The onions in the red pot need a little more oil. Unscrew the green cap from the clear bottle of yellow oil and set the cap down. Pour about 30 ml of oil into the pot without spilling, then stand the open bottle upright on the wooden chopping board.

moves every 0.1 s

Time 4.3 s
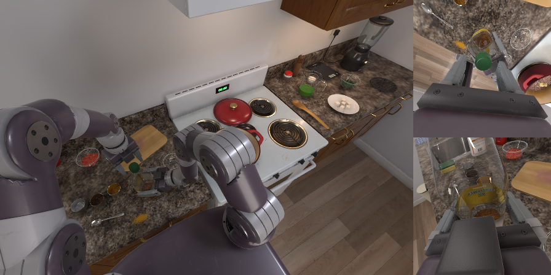C554 R428696333406535499500500600094e490608324 L430656332500600500568500573062e438549282

R498500499500500501496 L500512499500509500500
L501506499500505500497
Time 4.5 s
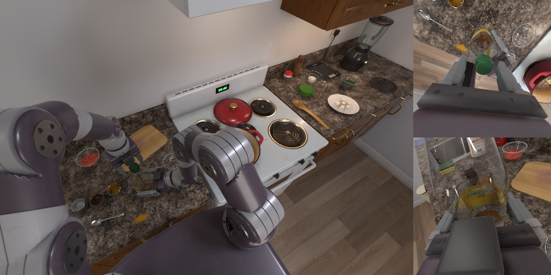C554 R427696333406535500500500600090e490608324 L430659332500600500574500568062e438550284

R501499499500500500496 L501501499501501500497
hold
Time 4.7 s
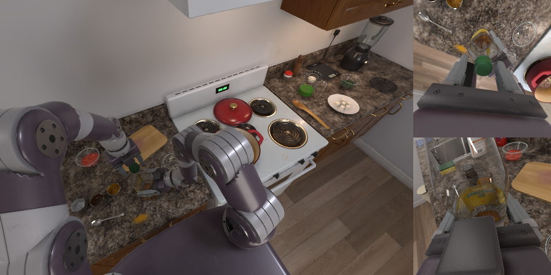C554 R427696333406534499500500600086e490608324 L430660332500600500575499566059e438550284

R500499499500500500496
R500499499
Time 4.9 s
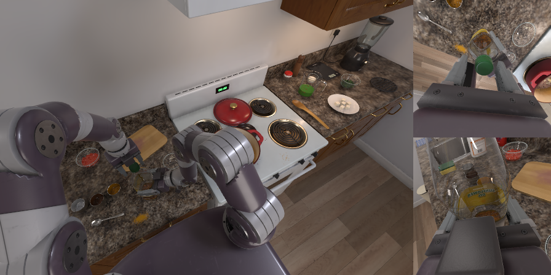C554 R427696333406535500500500600083e490608324 L430660332500600501574499567059e438550284

R500499499500500500496
hold
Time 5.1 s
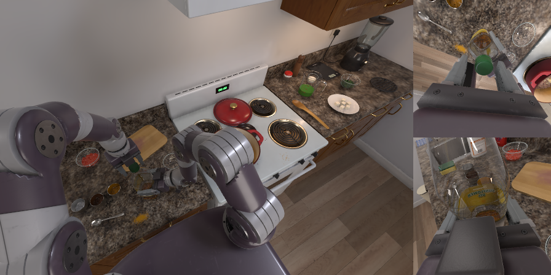C554 R427696333406534499500501600081e490608324 L430660332500600501574499567059e438550284

R501499499501500500496
hold
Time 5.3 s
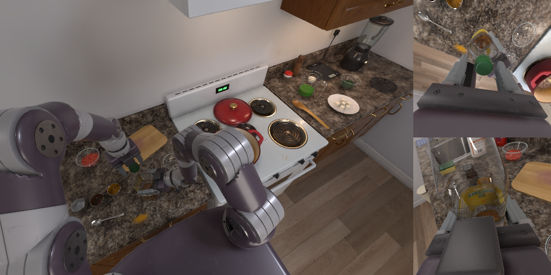C554 R427696333406535500500500600079e490608324 L430660332500600501574499567059e438550284

R500499499500500500496
R500499499
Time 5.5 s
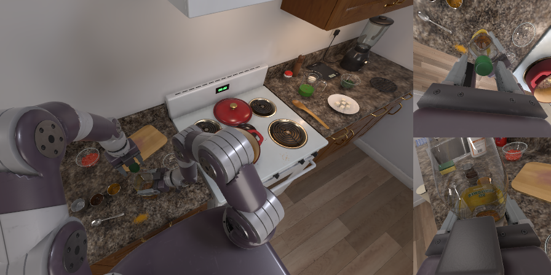C554 R427696333406535500500500600078e490608324 L430660332500600501574499567059e438550284

R500499499500500500496
hold
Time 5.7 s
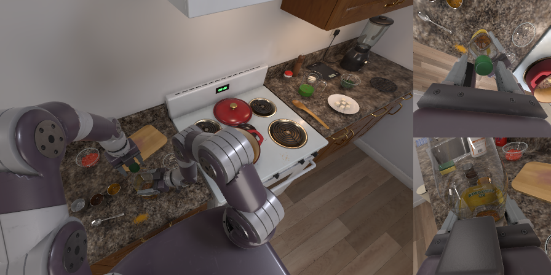C554 R427696333406535500500500600077e490608324 L430660332500600501574499567059e438550284

hold
R501499499500500500496
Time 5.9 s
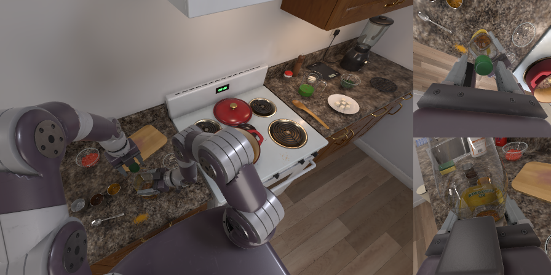C554 R427696333406535500500500600077e490608324 L430660332500600501574499567059e438550284

R501498499
hold
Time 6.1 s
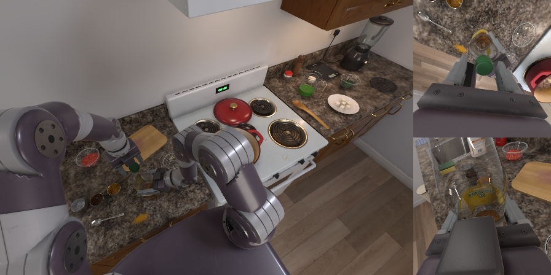C554 R427696333406535499500500600077e490608324 L430660332500600501574499567059e438550284

hold
hold
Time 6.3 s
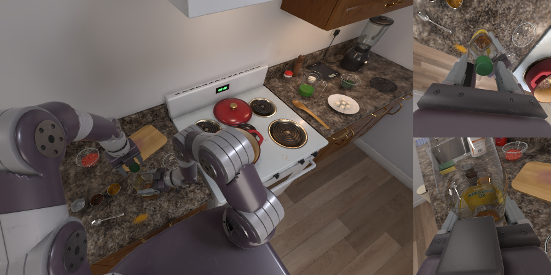C554 R427696333406535499500500600076e490608324 L430660332500600501574499567059e438550284

L502500500499501501491
L502500502499501501460
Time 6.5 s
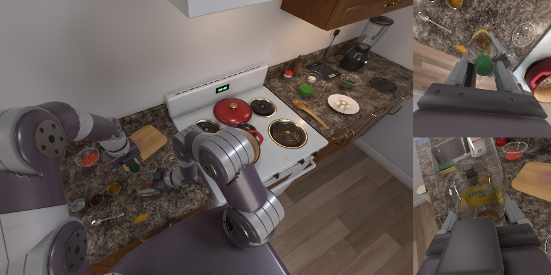C554 R427696333406535499500500600076e490608324 L430660332500600500575500567050e438550284

L502500501499500500460
L501499500500500500490
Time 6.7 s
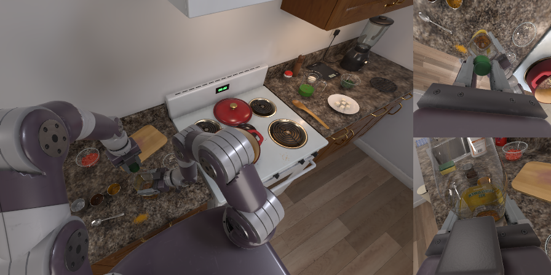C554 R427696333406535499500501600077e490608324 L430660333500600499575501566036e438551285

L501499499501500500490
L501499499501499500490
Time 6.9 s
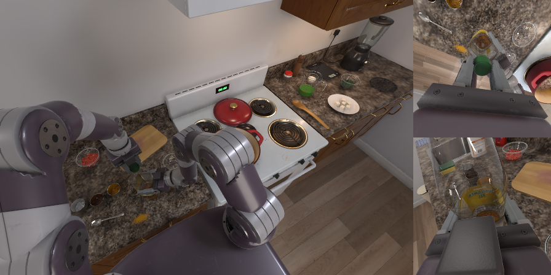C554 R427696333406535499500501600077e490608324 L430660333499600500575501566036e438551285

R500499498 L501499499500492500500
L501499500500483500500
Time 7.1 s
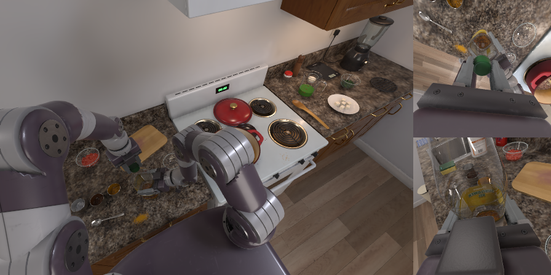C554 R427696332406535498499501600077e490608325 L430660333499600499573501569036e438551285

L501499500501472500500
L501499500501463499500
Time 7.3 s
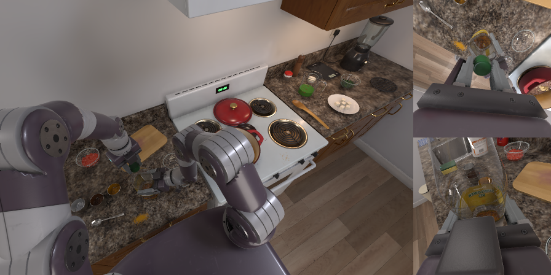C554 R427696332406535498498501600077e490608325 L430660333499600499560501580036e439551285

L501499499501454499500
L500499499501449500500
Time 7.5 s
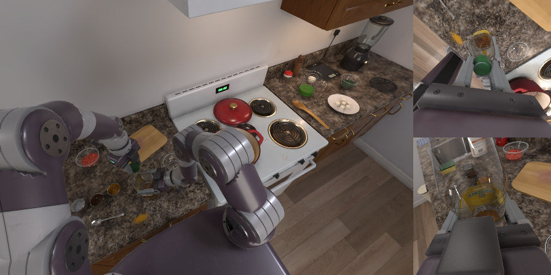C554 R427696333406535499499501600077e490608324 L430660333499600499533501595036e438551285

L501499499501447500500
L501499500501447500500
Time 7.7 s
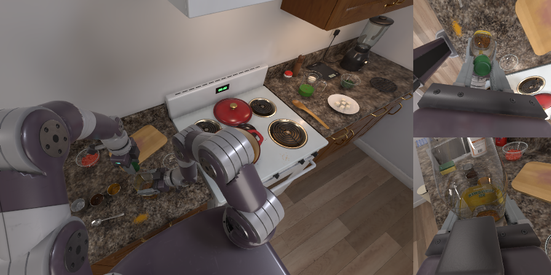C554 R427696333406535499500501600077e490608324 L430660332499600499495501600036e439551285

L501499500502446500500
L500499500502447500500
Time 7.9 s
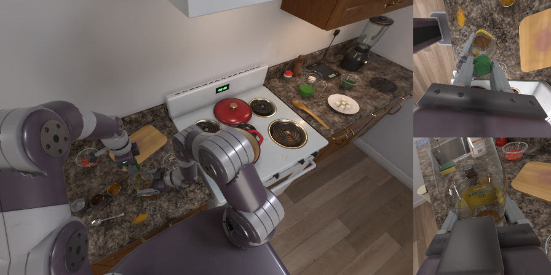C554 R427696333406535499500501600077e490608324 L430660332499600498459501591036e439551285

L500499500502446500500
L500499501502447500500
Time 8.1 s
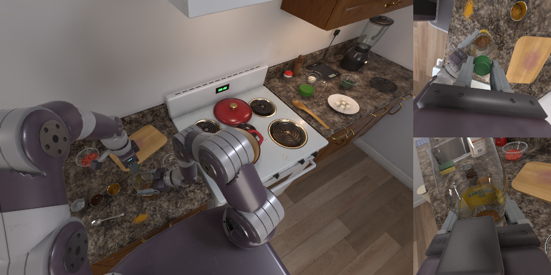C554 R427696333406535499500501600077e490608324 L430660332500600498428501569036e438551285

L500499501502446500500
L500499501502447501500
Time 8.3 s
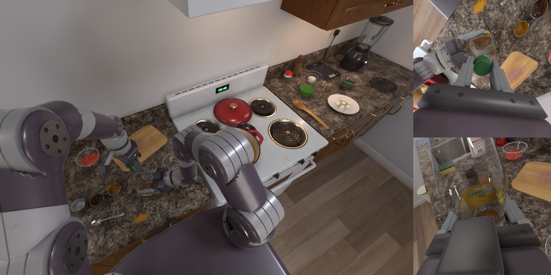C554 R427696333406535499500501600077e490608324 L430660332500600498407501536036e438551285

L500499501502447501500
L500499501502447501500
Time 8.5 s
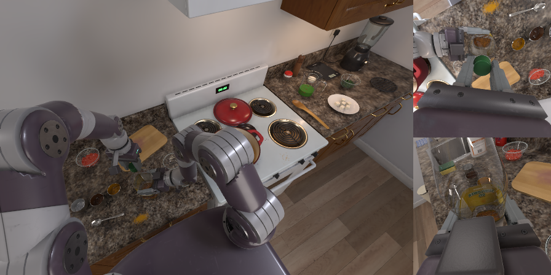C554 R427696333406535499500501600077e490608324 L431659332500600498400500500036e438551285

L500499500502446501500
L500499500502447501500
